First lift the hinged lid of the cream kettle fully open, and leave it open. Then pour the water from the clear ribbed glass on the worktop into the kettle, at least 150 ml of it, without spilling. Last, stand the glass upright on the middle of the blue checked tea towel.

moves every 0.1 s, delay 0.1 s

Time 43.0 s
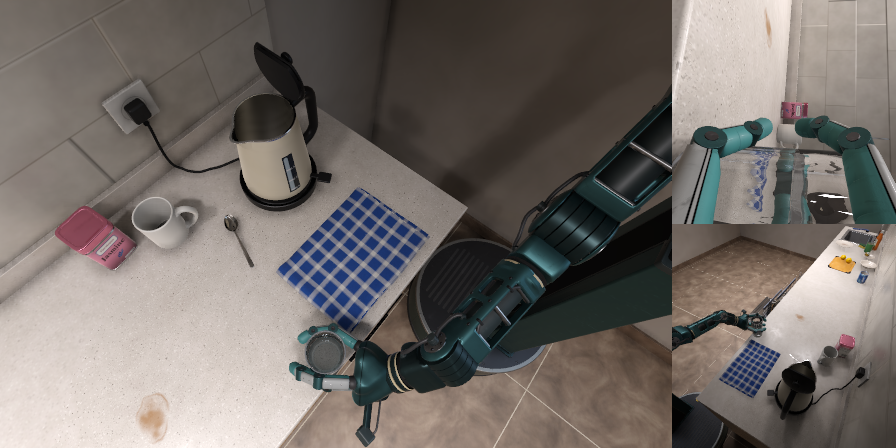C564 R483664263402513517497414551037t500479653i518510653m467519653e586620305

Rt500506500i495497500
Rt500507499i495497500
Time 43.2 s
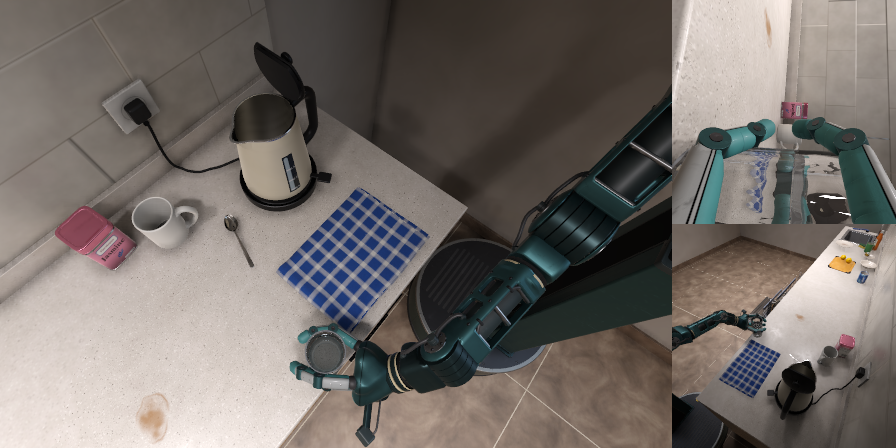C564 R483664263402513517497414551032t500482653i514508653m467519653e586620305

Rt500507499i495497500
Rt500507499i495497500
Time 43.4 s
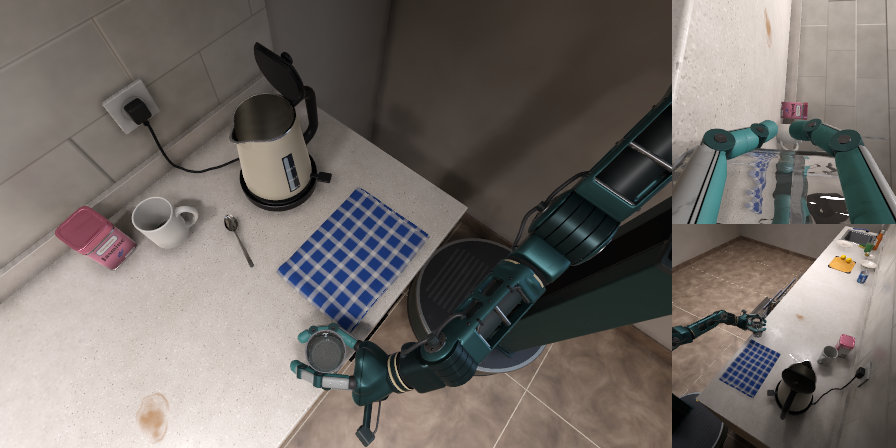C564 R483664263402513517497414551028t500485653i512507653m466519653e586620305

Rt500506500i495497500
Rt500507500i495497500m501500500
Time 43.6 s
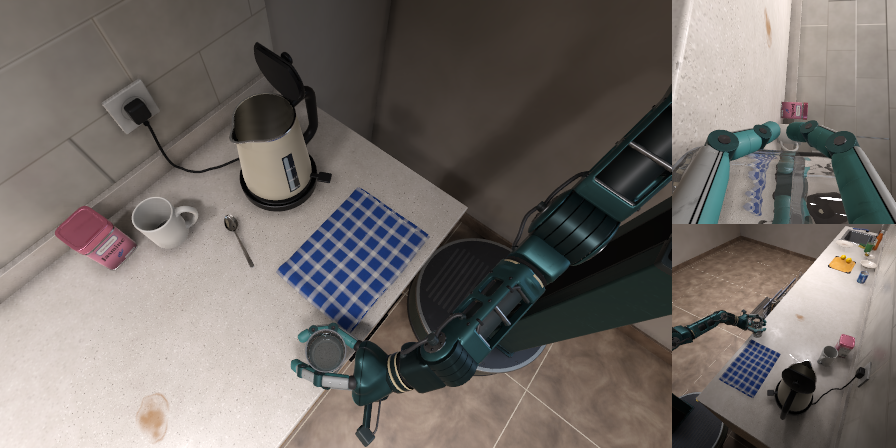C564 R483664263402513517497414551026t500487653i510506653m466520653e586620305

Rt500507499i495497500
Rt500507496i493496496m507496498
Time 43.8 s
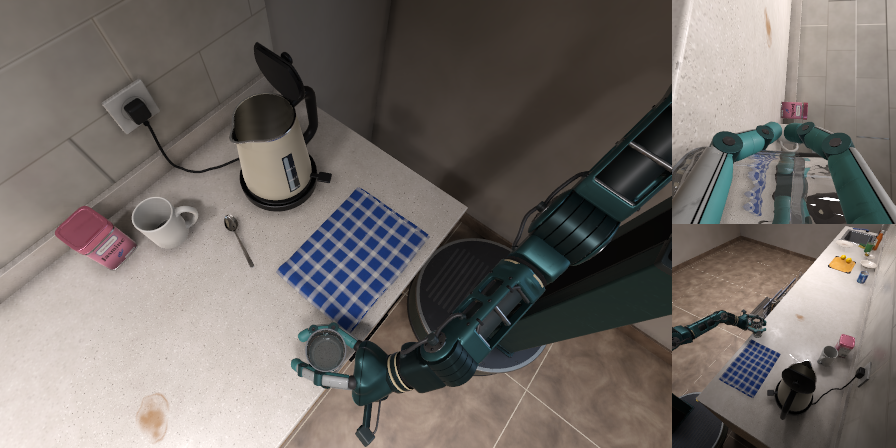C564 R483664263402513517497414551023t500490654i507504653m464521653e586620305

Rt500515490i483490487m520488493
Rt500523484i474485477m531482487
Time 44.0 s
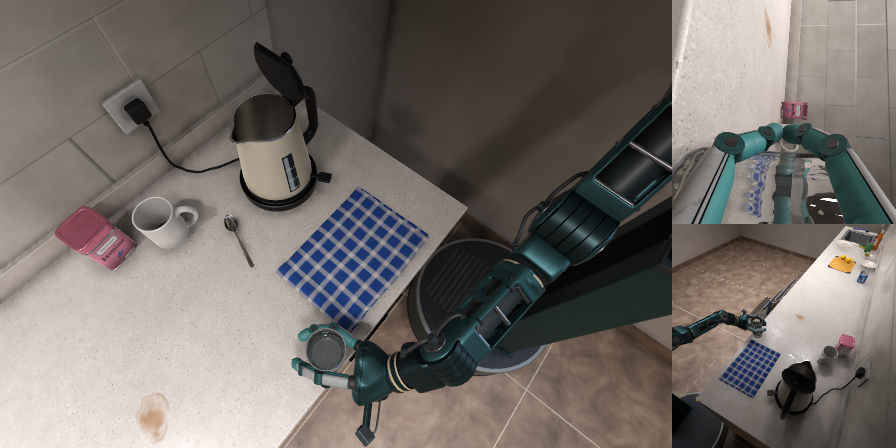C564 R483664263402513517497414551020t500491653i505503652m466520652e586620305

Rt500524484i474485476m530482486
Rt500521487i478487481m523487491
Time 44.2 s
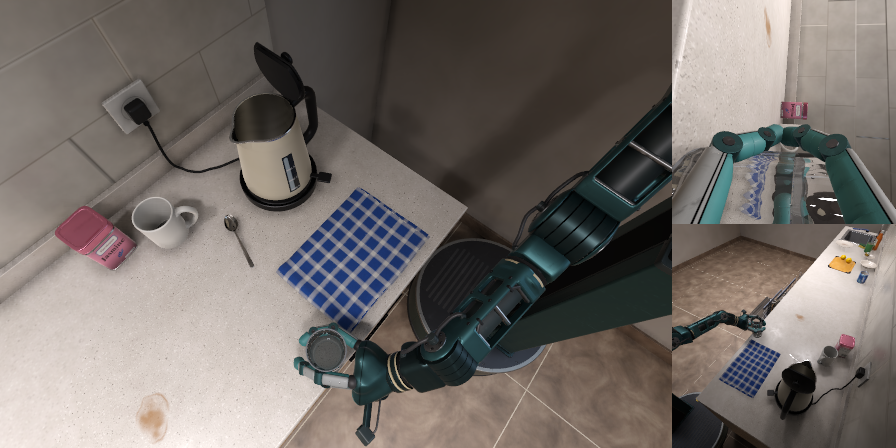C564 R483664263402513517497414551011t500492652i503502650m473515648e586621305

R500499500500500499500t500517491i483490488m515491497
Rm514492498
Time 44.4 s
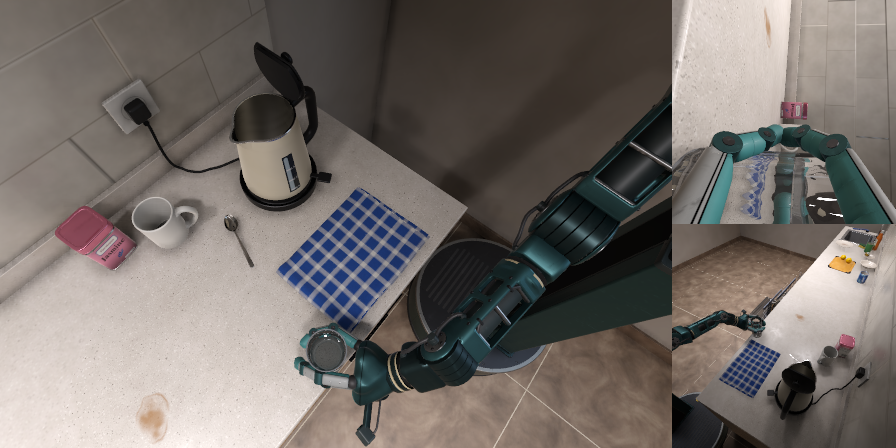C564 R483664263402513517497414551011t500492652i503502650m474515647e586621305

Ri483490487
Rt500519488i480489484m519489494
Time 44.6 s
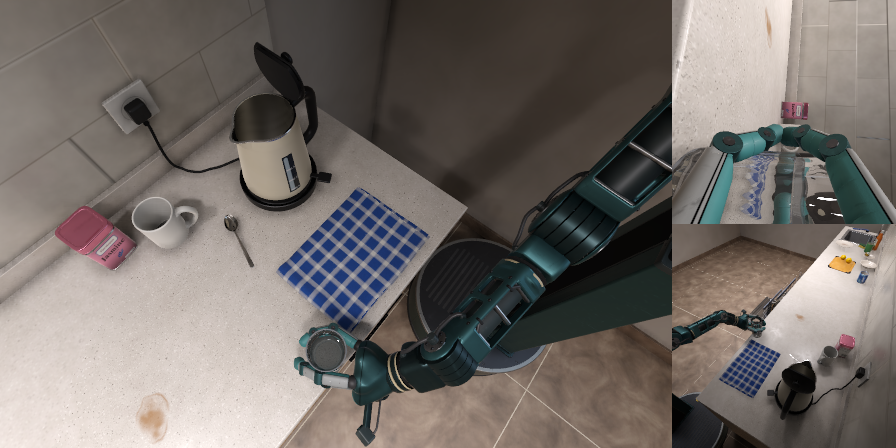C564 R483664263402514517497414551013t500491652i503502650m472516649e586621305

Rt500522486i478487481m523487491
Rt500524485i476486479m525485490
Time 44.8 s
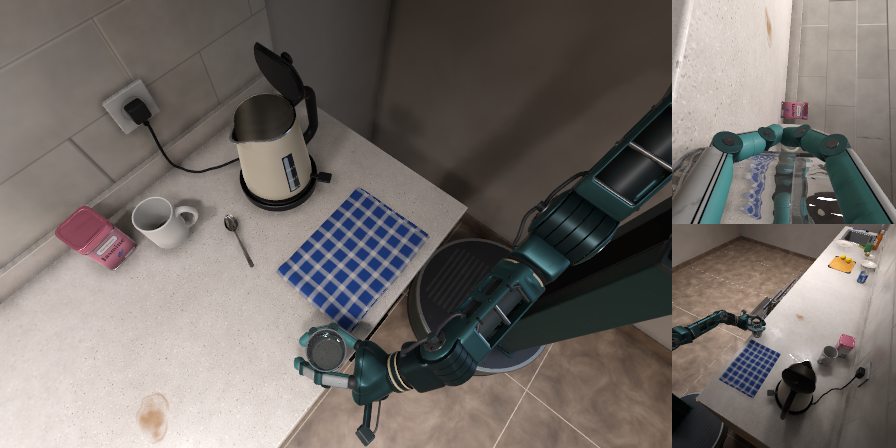C564 R483664263402514517497414551012t500492652i503502650m473516648e586621305

R500499499
Rt500523485
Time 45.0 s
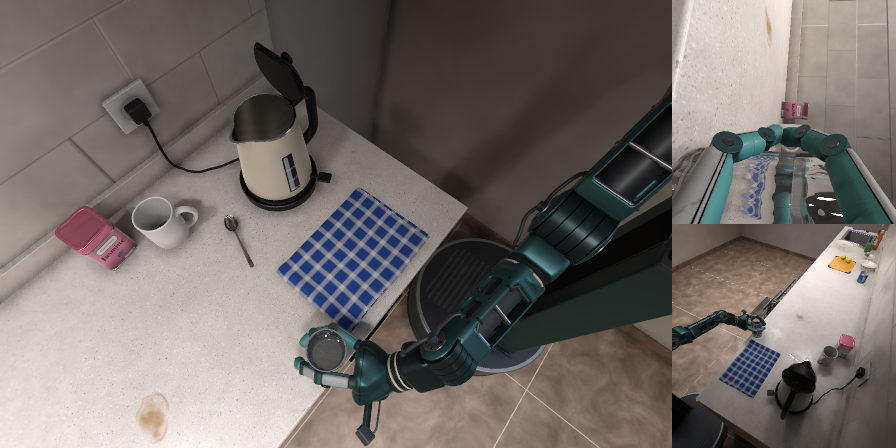C564 R483664263402514517497414551011t500492652i503501650m474515648e586621305

hold
hold
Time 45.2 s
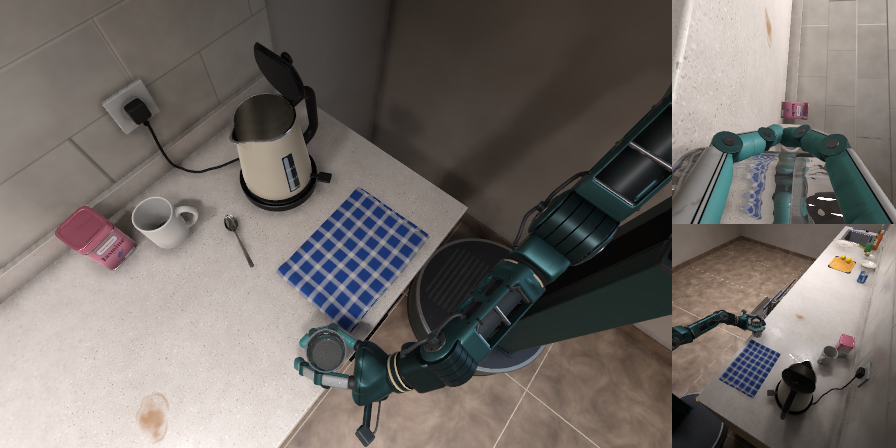C564 R483664263402514517497414551011t500492652i503501650m474515648e586620305

R500491501
R499482503
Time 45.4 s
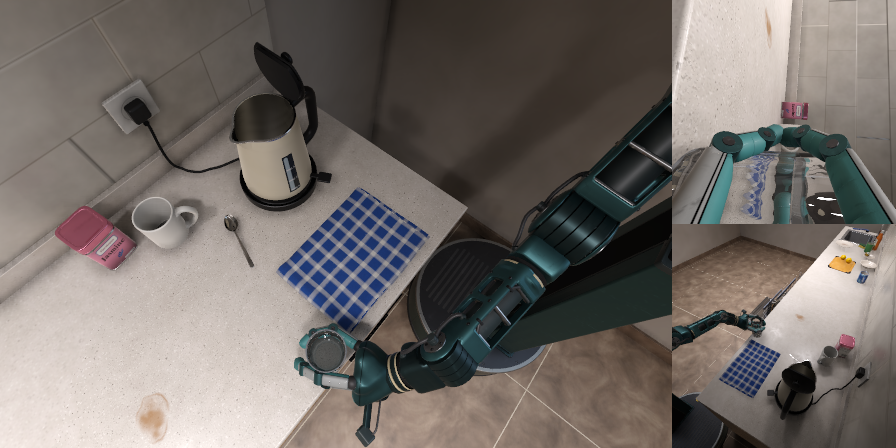C564 R483664263402514517497414551011t500492652i503501650m474515648e586620305

R496475508500501500500
R492471516500502500500
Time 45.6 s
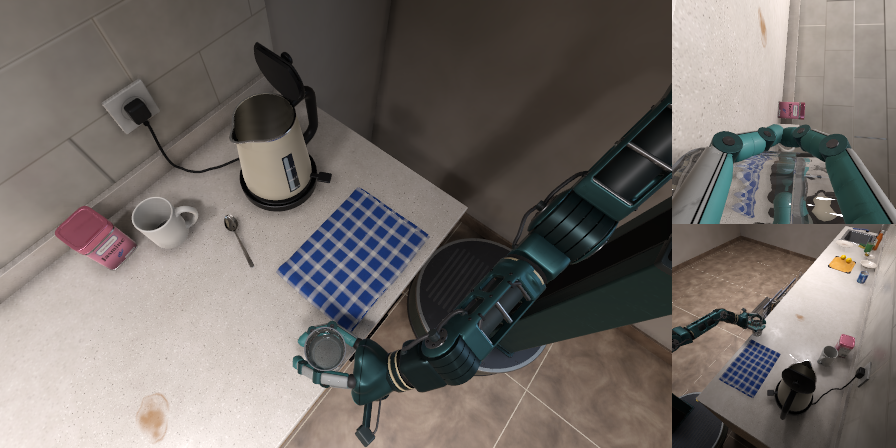C564 R483658264402514517497414551011t500492652i503501650m474515648e587623307

R485471526500503500500
R480475535500504500500
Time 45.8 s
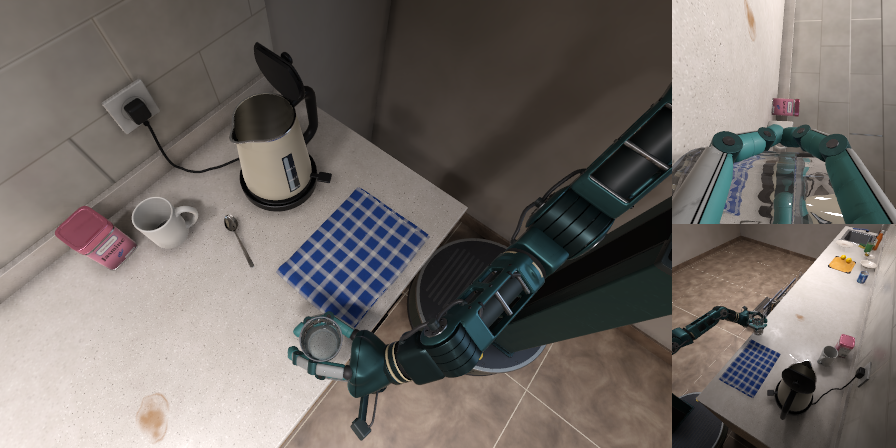C564 R481653268403514519498414551011t500492652i503501650m474515648e587623308

R475481541500505500500
R473485543500506499500
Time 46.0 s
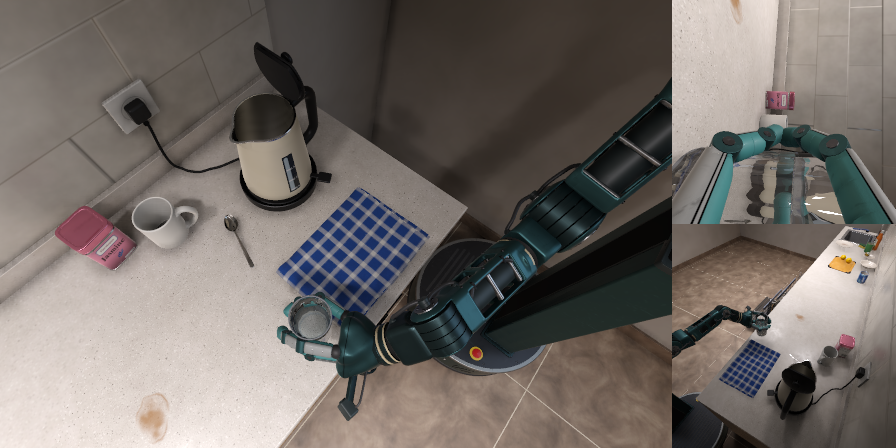C564 R475648278403514522500414552011t500492652i503501650m474515648e584624313

R472487543500506500500
R471487542500506500500
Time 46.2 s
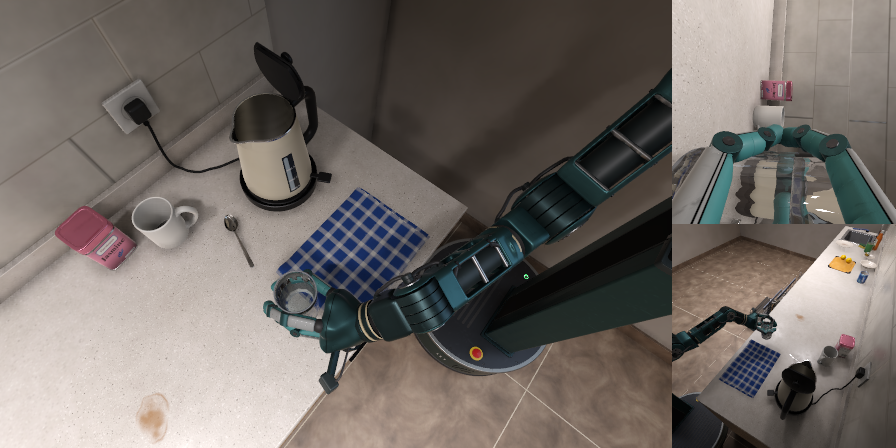C564 R470646285404514526501414552011t500492652i503501650m474515648e583624314

R471488542500506499500
R471487541500506499500
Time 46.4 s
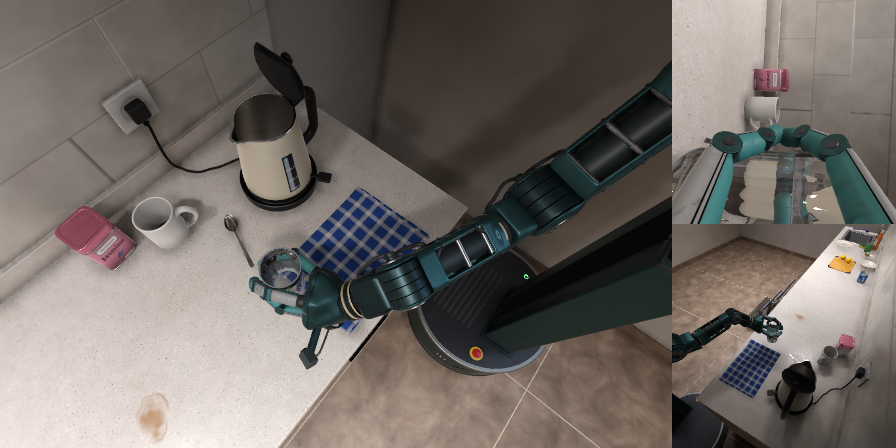C564 R464643295406514530504414551011t500492652i503501650m474515648e579622317

R470487540500506500500
R470485540500506500500
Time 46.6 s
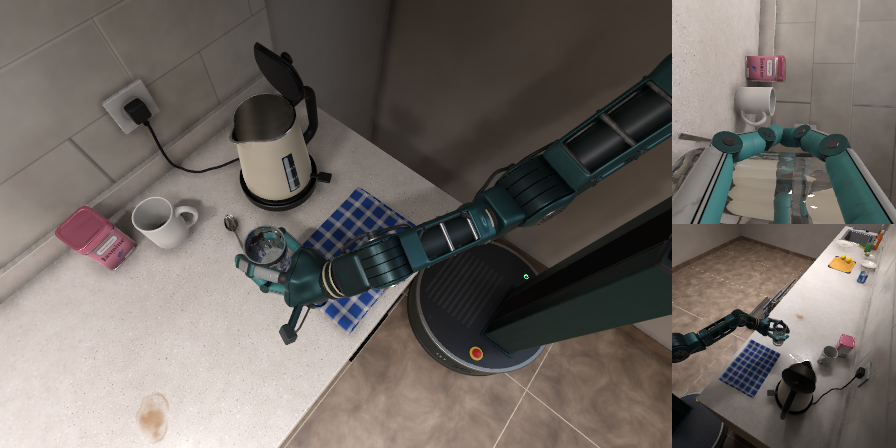C564 R458641304407514534506414551011t500492652i503501650m474515648e575620320

R470483540500506499500
R471480539500506499500
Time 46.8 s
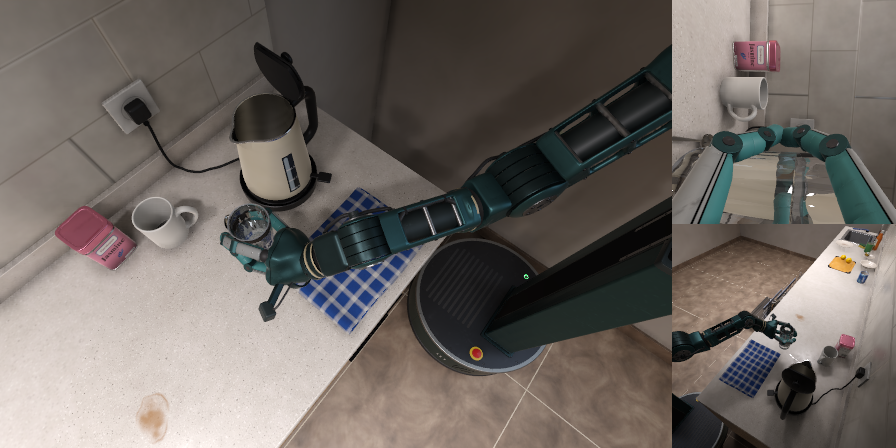C564 R452638313408514538509414551011t500492652i502501650m474515648e570616322

R473478537500505500500
R476477536500504499500
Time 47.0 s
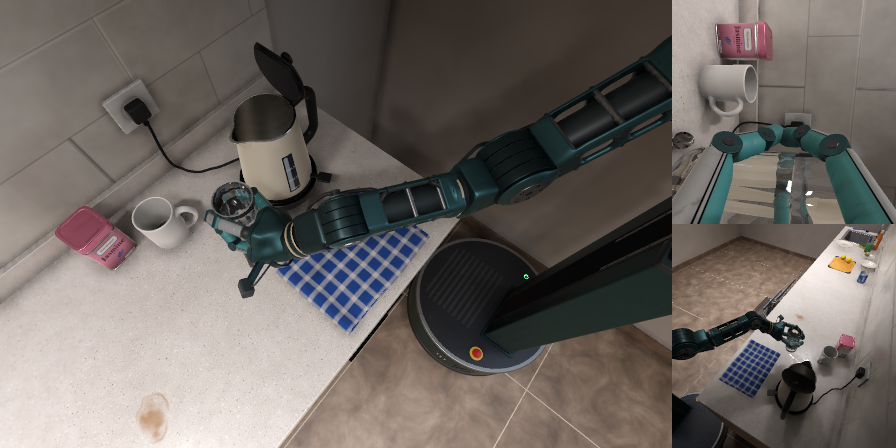C564 R446634321410514542511414551011t500492652i502501650m474515648e564610324

R482478532500503499500
R488480527500503499500
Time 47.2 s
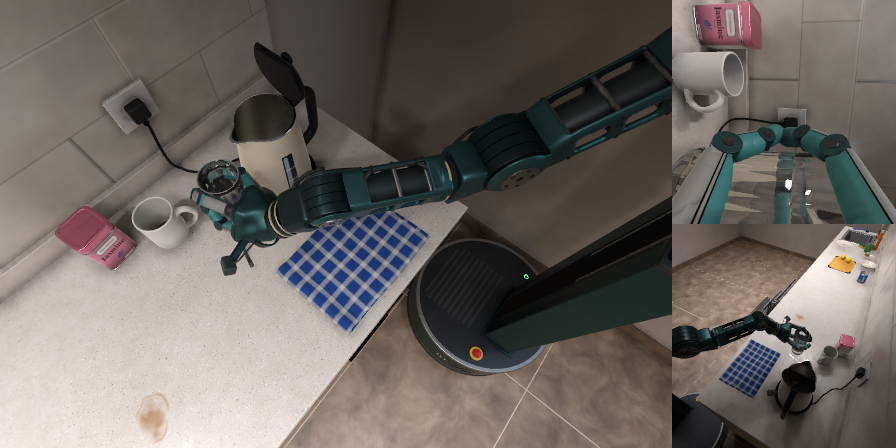C564 R441629329411514544512414550011t500492652i502501650m474515648e559605327

R496486521
R501489515
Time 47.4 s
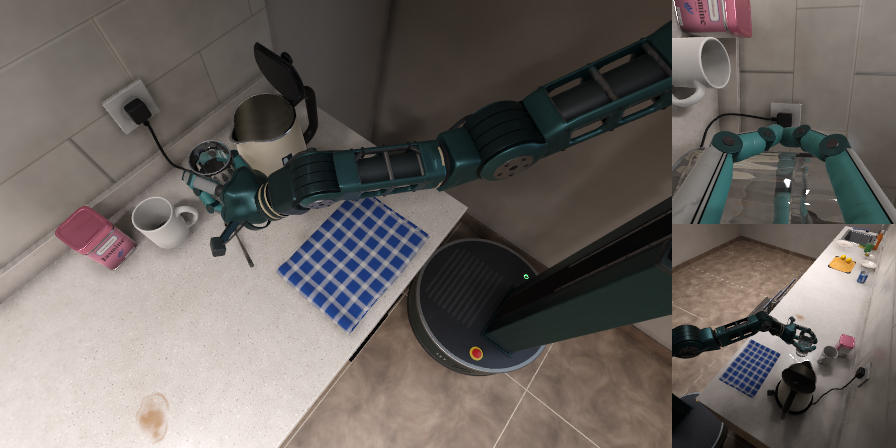C564 R439626334412514546513414550011t500492652i502501650m474515648e557601330

R502494508
hold
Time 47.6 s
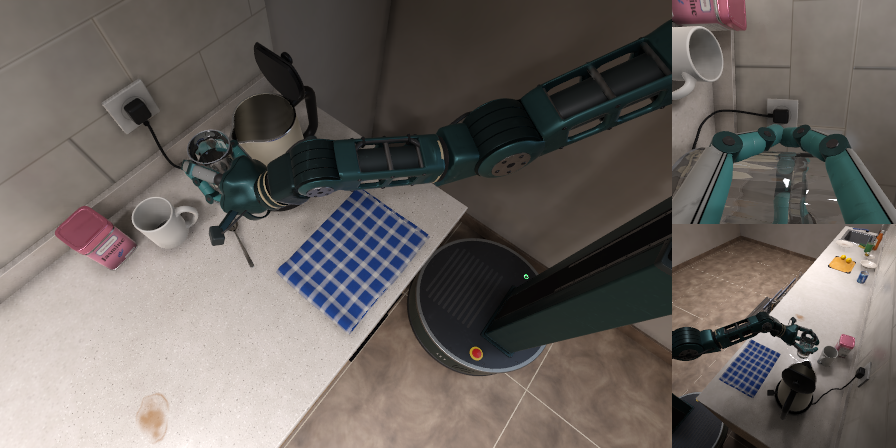C564 R439624337412514546512414550011t500492652i502501650m474515648e557602331

R501499500
hold
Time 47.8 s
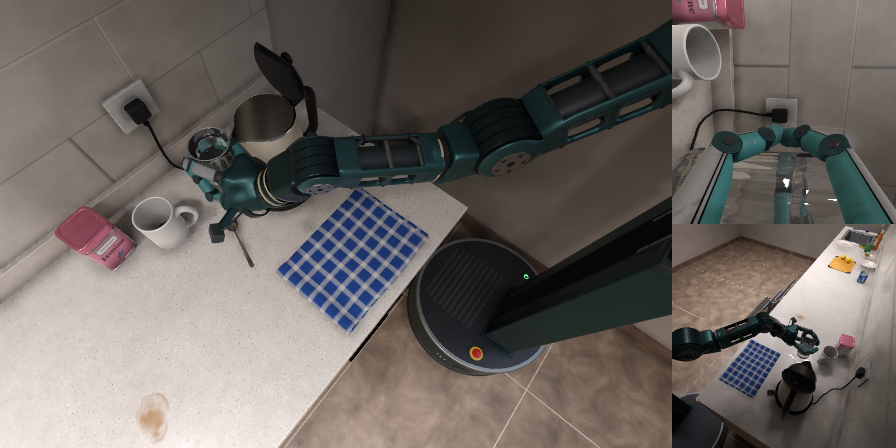C564 R439624337412514546512414550011t500492652i502501650m474515648e557602332

hold
hold
